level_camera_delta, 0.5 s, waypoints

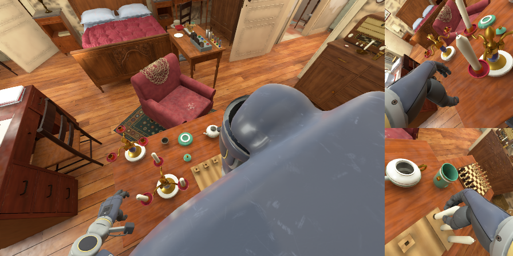R 252 752 345, -7 99 -15, 63 16 76, 12, tips 15 32 124, 23 58 125, 6 60 125, -9 41 57, -21 40 52. L -298 667 15, 0 100 0, 25 0 -97, 65, tips 15 -6 124, 24 -87 126, 6 -87 125, -10 -40 66, -22 -39 60. Base. Head -45 57. Camera 871, 0 84 54, 100 0 0

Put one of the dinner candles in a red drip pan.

R415448507505473498488t501515495i499492497m500493497r499503498l500501499 L500500500500500500501t500500500i500500500m500500500r500500499l500500500 B500500500
